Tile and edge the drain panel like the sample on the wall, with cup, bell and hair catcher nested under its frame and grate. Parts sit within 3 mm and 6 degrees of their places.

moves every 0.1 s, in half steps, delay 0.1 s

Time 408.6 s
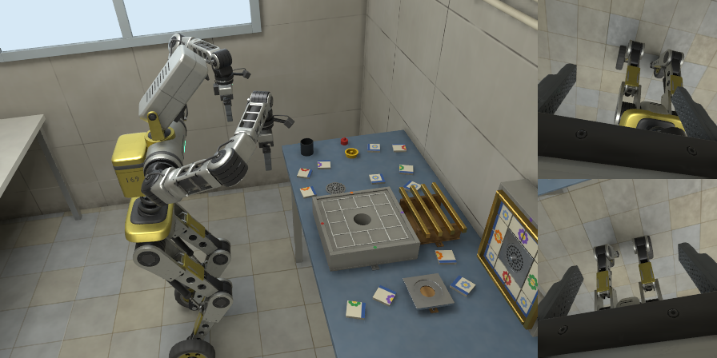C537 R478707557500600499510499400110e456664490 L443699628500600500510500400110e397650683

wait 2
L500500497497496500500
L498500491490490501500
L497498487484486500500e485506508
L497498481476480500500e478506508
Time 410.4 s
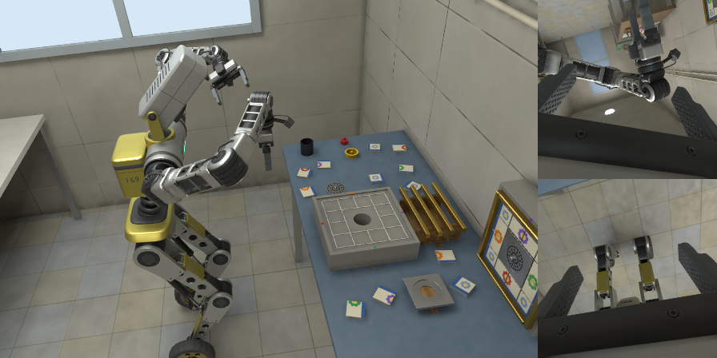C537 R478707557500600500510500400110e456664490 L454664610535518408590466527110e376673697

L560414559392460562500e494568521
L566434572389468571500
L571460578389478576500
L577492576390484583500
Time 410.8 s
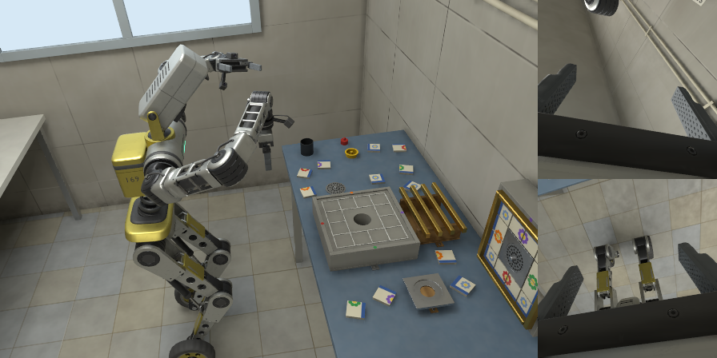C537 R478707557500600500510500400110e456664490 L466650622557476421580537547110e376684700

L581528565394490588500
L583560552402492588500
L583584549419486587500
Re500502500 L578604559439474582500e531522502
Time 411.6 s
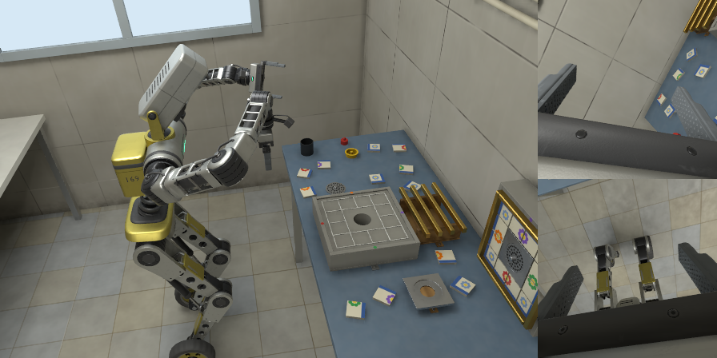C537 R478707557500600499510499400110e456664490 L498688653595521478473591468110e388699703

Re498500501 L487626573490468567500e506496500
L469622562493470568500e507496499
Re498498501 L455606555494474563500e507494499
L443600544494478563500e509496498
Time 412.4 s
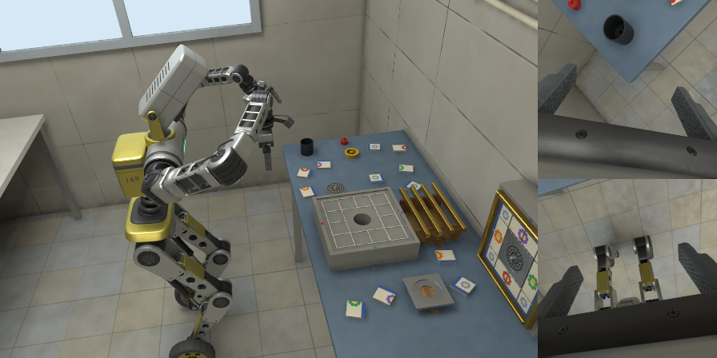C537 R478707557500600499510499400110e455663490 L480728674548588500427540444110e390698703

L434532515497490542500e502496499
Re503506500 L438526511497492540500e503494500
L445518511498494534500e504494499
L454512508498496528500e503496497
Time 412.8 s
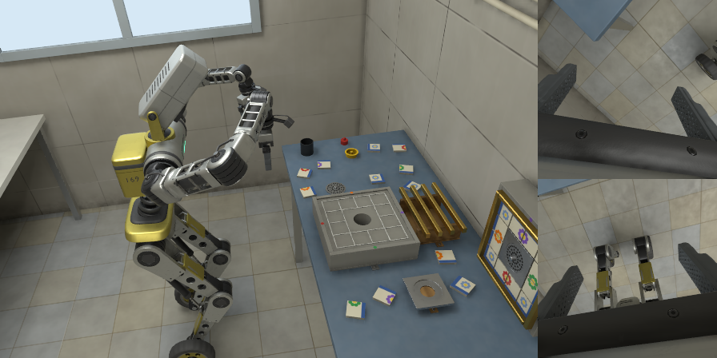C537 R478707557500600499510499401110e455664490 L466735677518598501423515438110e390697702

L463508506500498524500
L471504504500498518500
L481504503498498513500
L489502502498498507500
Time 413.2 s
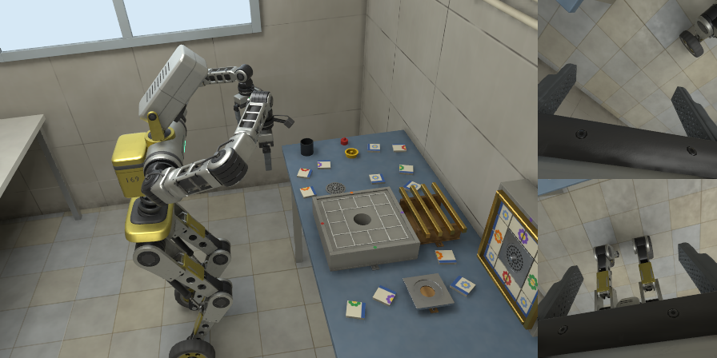C537 R478707557500600499510499400110e456664490 L458737678502600500423502437110e390696702

hold
hold
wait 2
R498500504503500500500
R494502511505502503500
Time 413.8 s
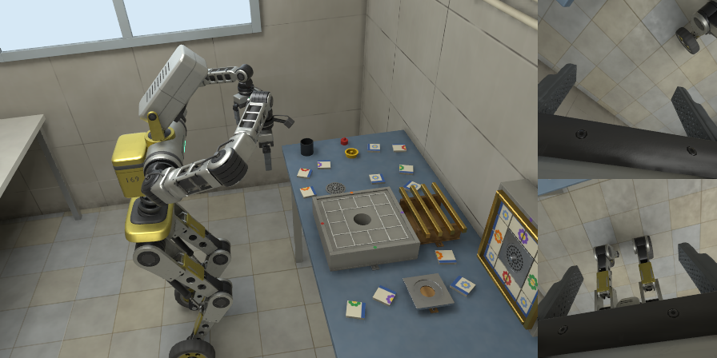C537 R478707557500600500510500400110e456664490 L457737679500600500423500436110e390696702

R490504519511506506500
R485504529515508508500e499500498
R481504536521508511500e497498497
R476500542523510514500e500500497
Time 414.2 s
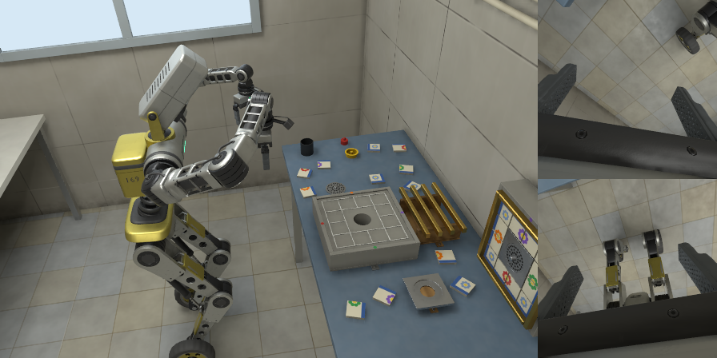C537 R476708562495599509505509401110e456664489 L457737679500600500423500436110e391696702

R474498549526514517500e502504496
R471494558530518522500e500504494
R467488563534522526500e499506493
R467480566536526529500e499506493
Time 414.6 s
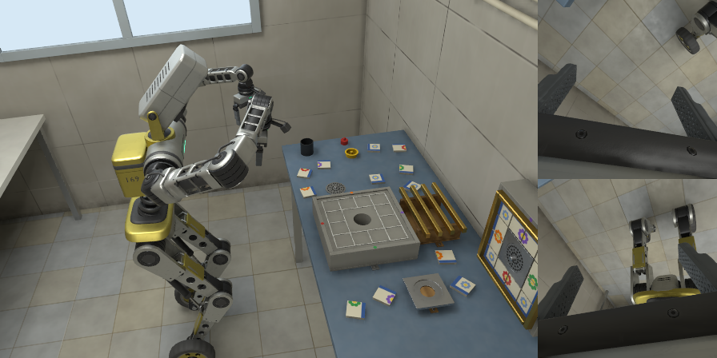C537 R471708572486595527494527404110e456665489 L457737679500600500423500436110e390696702

R470472569537530534500e500506494
R474462571539534538500e501506492
R481452570540538542500e499508490
R490442567541542547500e499510490
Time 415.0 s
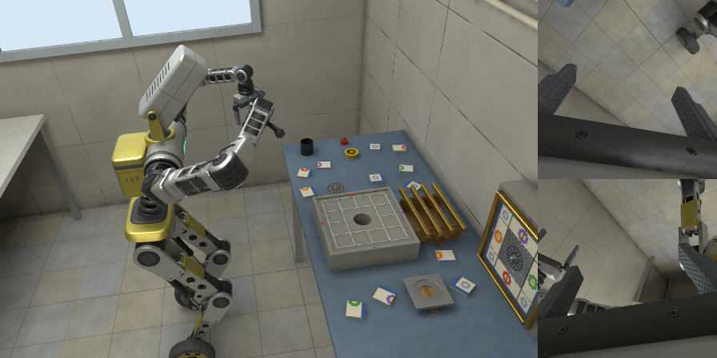C537 R464700589473575561459548423110e456666487 L457737679500600500423500436110e390696702

R500436564539544554500e501510492
R516432558539548559500e501508492
R534432548538552562500e499508490
R551434537537554566500e499510487
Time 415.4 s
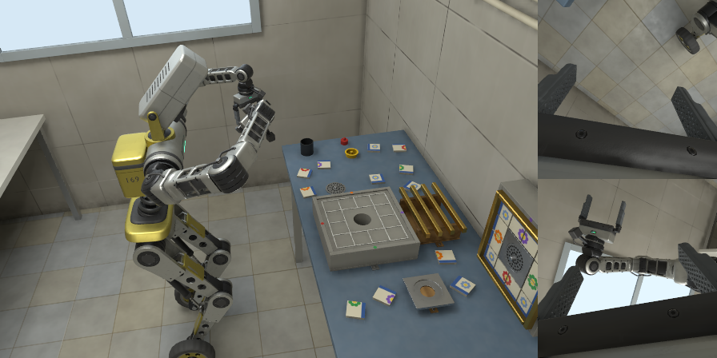C537 R465686603476541588418540459110e456668486 L457737679500600500423500436110e390696702

R568442526535558570500e499510490
R583452513532560573500e499510490
R595468496531562574500e499510490
R606488482529564576500
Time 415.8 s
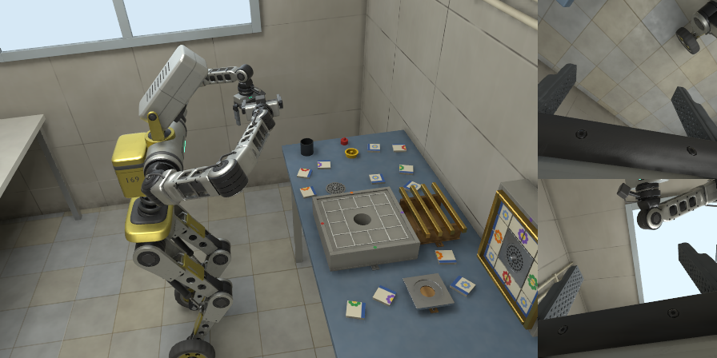C537 R481674607505510599400494506110e455670484 L457737679500600500423500436110e390696702

R613508465527564577500
R620520443530568580500e499514487
R635528414536574583500e501526480
R641536385542580588500e500534476
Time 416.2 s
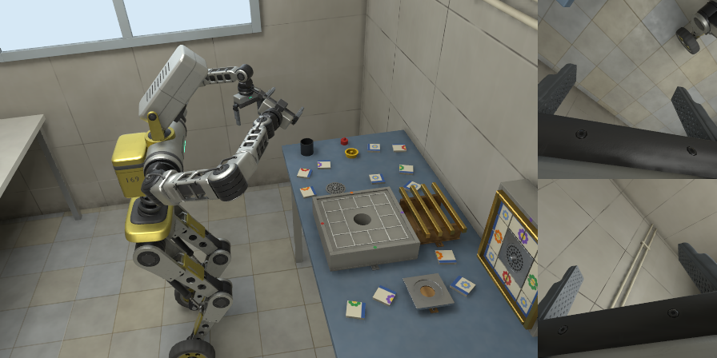C537 R503676600544504590428442538110e455671482 L457737679500600500423500436110e390696702

R633550360547582590500e498538473
R609570349547582587500
R580588345544582584500
R550600350541578581500e492532475
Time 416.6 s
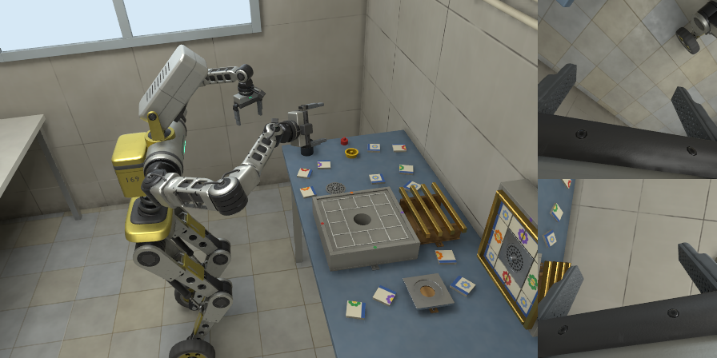C537 R530687571581523554506405531110e455679476 L457737679500600500423500436110e390696702

R519604358537576576500e492536475
R495606366535574573500e490532477
R473600375531572569500e486528475
R458590385525568565500e486526478
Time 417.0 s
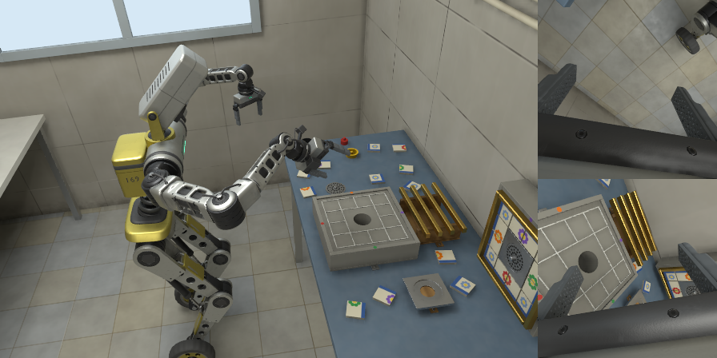C537 R535710540577561519563425482110e452686470 L457737679500600500423500436110e390696702

R446578399521564561500e484520479
R438566414518560556500e487522482
R434554428514552552500
R435542440512546548500
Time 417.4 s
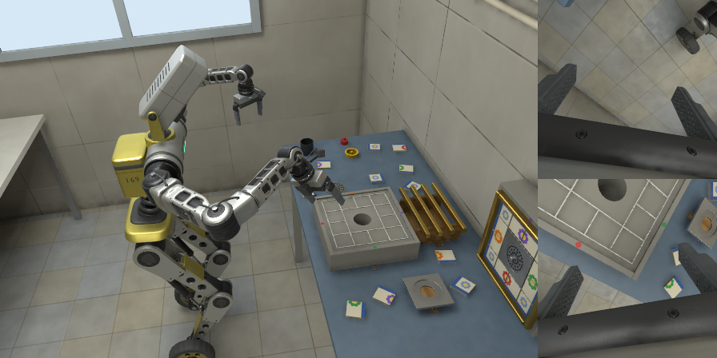C537 R524727517546589501569465437110e449692465 L457737679500600500423500436110e390696702

R438532451510540542500
R443524459506532534500e491514489
R453518467504526529500e492516491
R461512473503522524500
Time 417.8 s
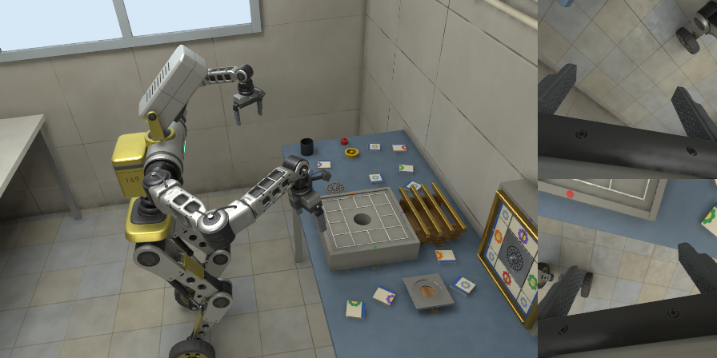C537 R510735506516599499554490416110e446695462 L457737679500600500423500436110e390696702

R469506482502516520500
R479504489502510514500
R489502494501506507500
hold
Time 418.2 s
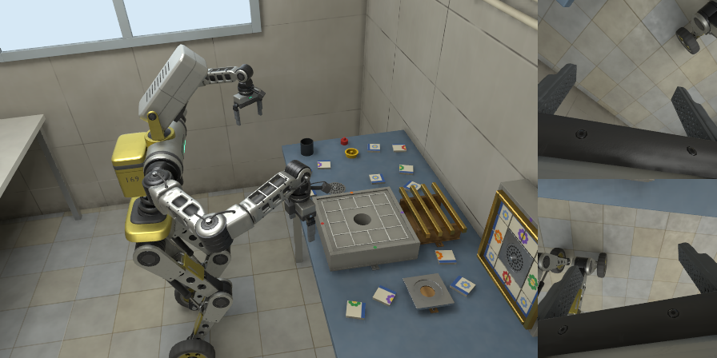C537 R503737502501600500543500410110e444696461 L457737679500600500423500436110e390696702

hold
hold
R500506500e501508502 L500506500e500504500
R500520500e501522502 L500520500e500518500
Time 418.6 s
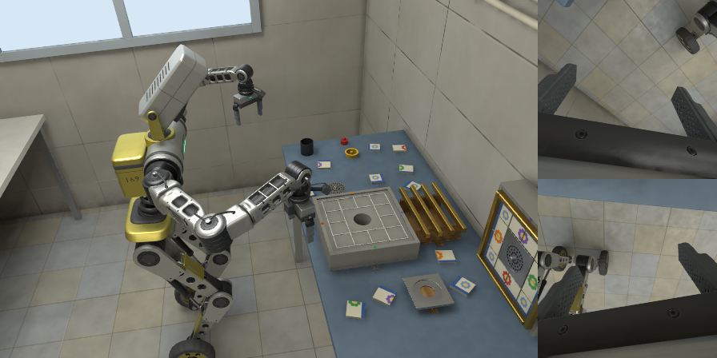C537 R502737501500600500542500409110e444697461 L457737679500600500423500436110e390696702

R500536500e500534500 L500534500e500532500
R500542500e500538500 L500542500e500538500
R500538500e500538500 L500540500e500538500
R500528500e501532502 L500528500e502534499
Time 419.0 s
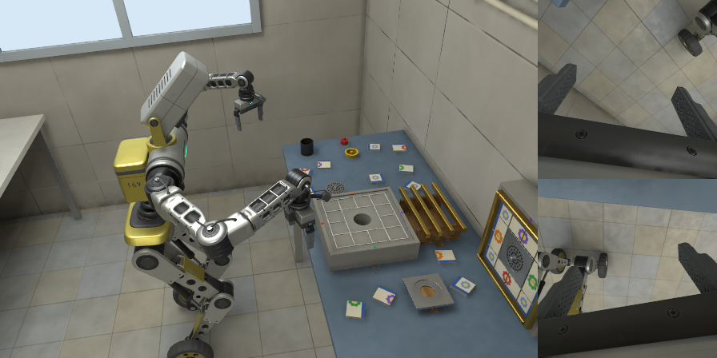C537 R502745501500600500542500409110e444702460 L457745679500600500423500436110e390702702

hold
hold
hold
hold
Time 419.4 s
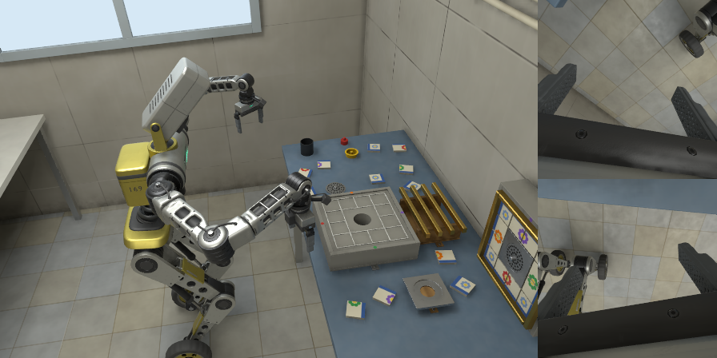C537 R502747501500600500542500409110e444706461 L457747679500600500423500436110e390706702

hold
B501500500
B508500498
B519500494
B531500490
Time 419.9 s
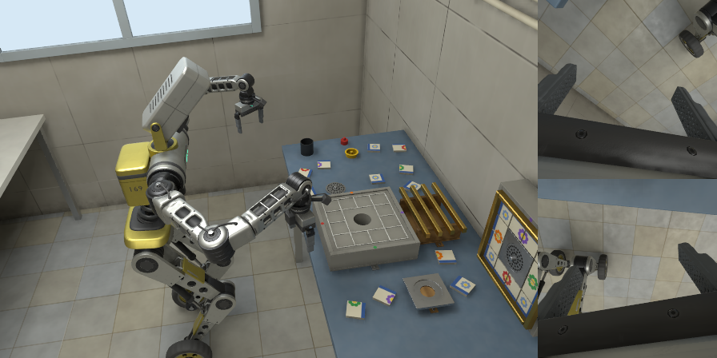C537 R504747501500600500542500409110e447706460 L459747678500600500423500437110e395706703

B541499487
B550499484
B557499482
B562499480
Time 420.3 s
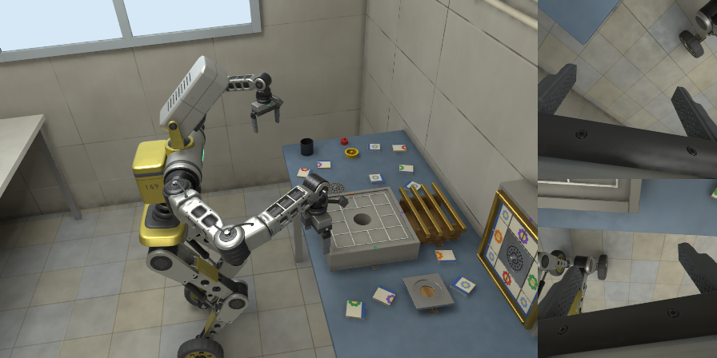C537 R517747498500600500539500408110e458706459 L479747677500600500420500439110e414706703

B564499479
B564499479
B563499480
B559499482
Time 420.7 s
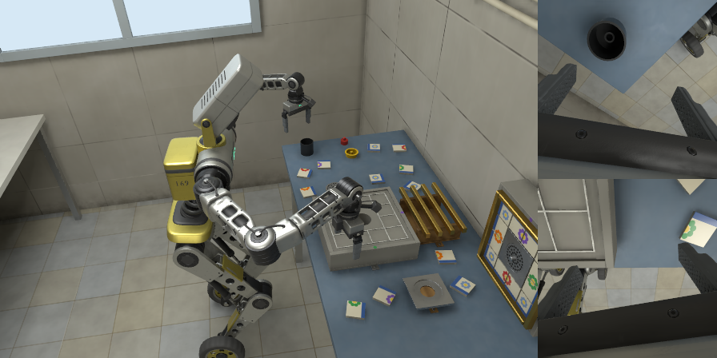C537 R540747491500600500533500405110e478706456 L514747672500600500417500445110e450706702

B552499484
B543499486
B534500489
B523500492
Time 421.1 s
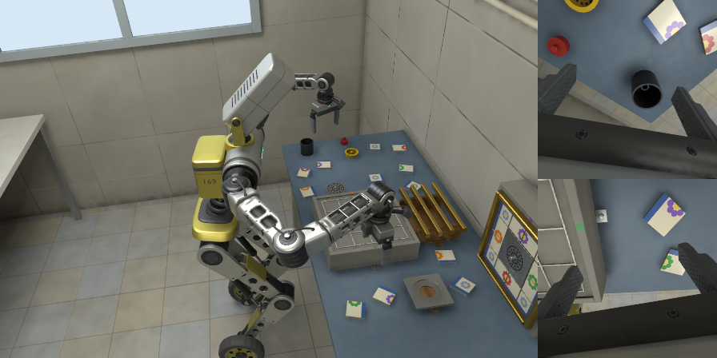C537 R560747484500600500528500404110e496706453 L542747666500600500414500449110e480706700

B512500496
B503500495
B499500485
B499500470
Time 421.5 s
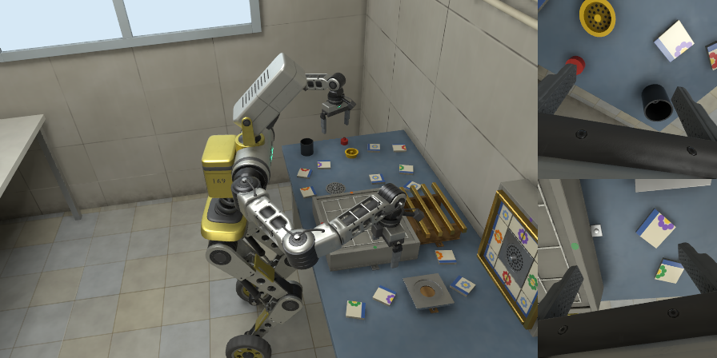C537 R564747481500600500525500403110e498706451 L551747664500600500413500451110e490706699

B500500456
R500500497 L503500497500502500500 B501500444
R497500497 B501500435
B500500430
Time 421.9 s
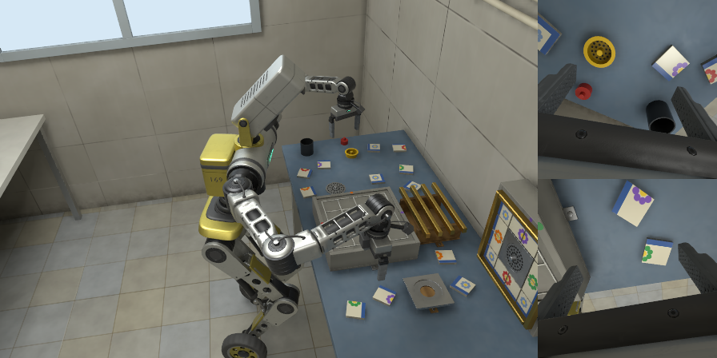C537 R552747469500600500514500401110e484706447 L561747652500600500407500462110e504706694

B500500429
B500500431
L500500500 B500500435
B500500443
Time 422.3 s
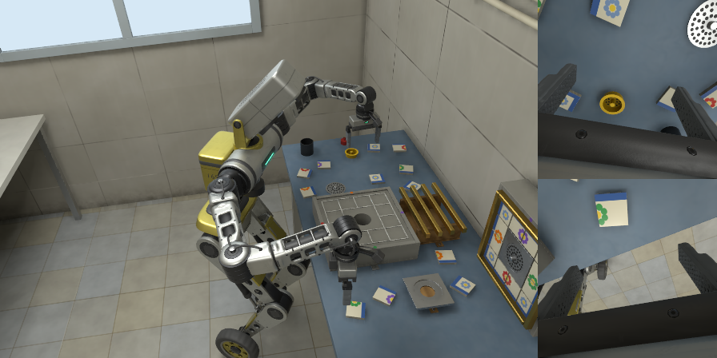C537 R527747450500600500492500400110e457706443 L575747627500600500401500483110e529706680

B500500455
R501500502 B500500468
L500500503 B500500483
R503500500
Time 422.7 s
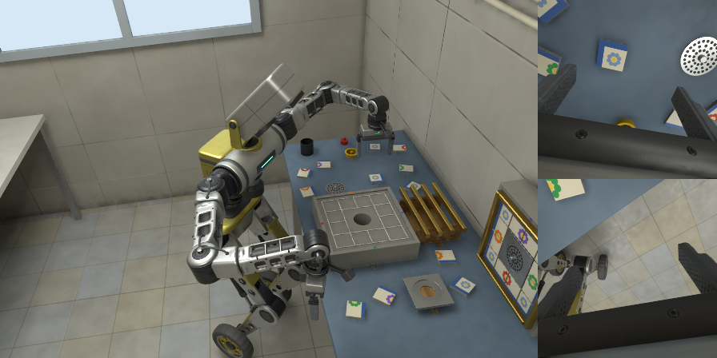C537 R509747441500600500478500402110e438707444 L582747609500600500400500497110e544706668

R504500502 L500500503
hold
hold
hold
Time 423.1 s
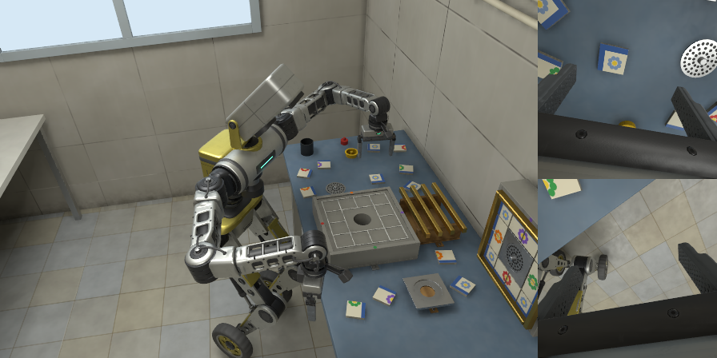C537 R509747441500600500477500403110e438707444 L582747608500600500400500498110e544706668

L508520509
L516546518500500500464
L521574524
L522594526500498500500
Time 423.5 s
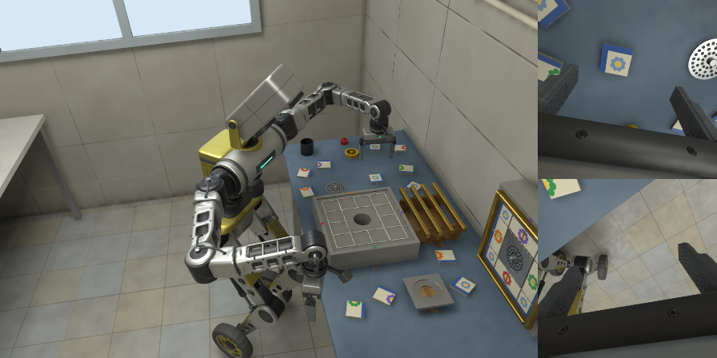C537 R508747441500600500477500403110e438707444 L585756611500600500400500498076e543708669

L518598521
L513588515
L507566508
L503542503
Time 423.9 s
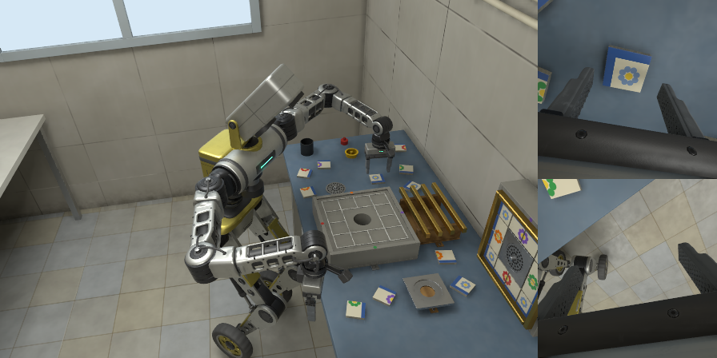C537 R508747441500600500477500403110e438707444 L588775615500600500400500497074e542710670

L500520500
hold
hold
hold
hold
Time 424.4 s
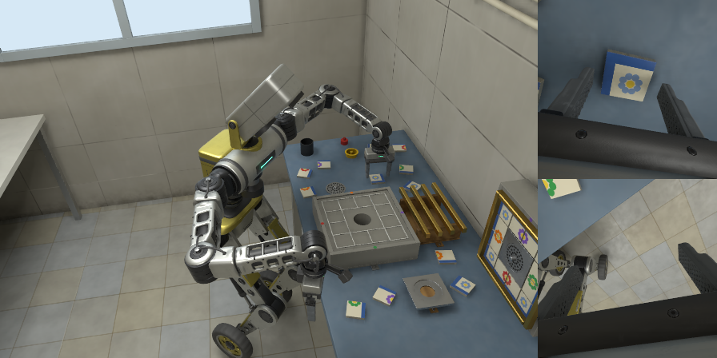C537 R508747441500600500477500403110e438707444 L588778615500600500400500497074e542710669

L500514500
L501526502500498500500
L503522500
L500510500500500500460
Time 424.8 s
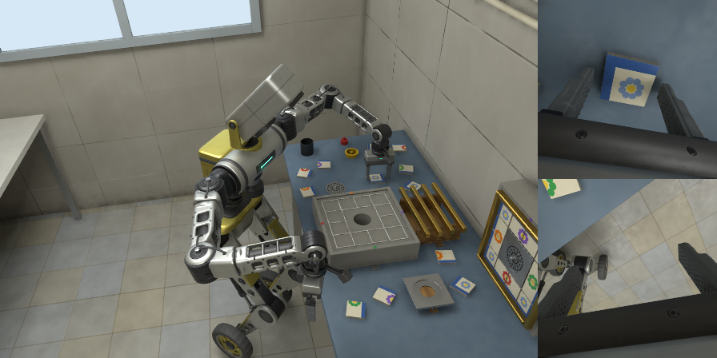C537 R508747441500600500477500403110e438707444 L588782615500600500400500496074e543710669

L499500498500500500460
L500498500500500500460
L500498500500500500490
L500498500500500500490
L500498500500500500490
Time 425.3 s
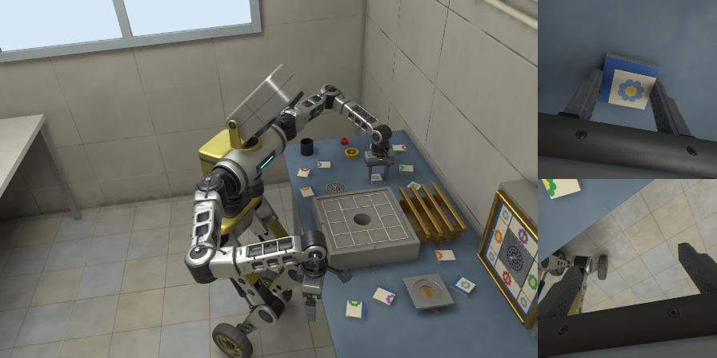C537 R508747441500600500477500403110e438707444 L588782615500600500400500496055e543711669

hold
L500500500
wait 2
L499480498500496500500
L499460496500488500500
L499454490500476500500
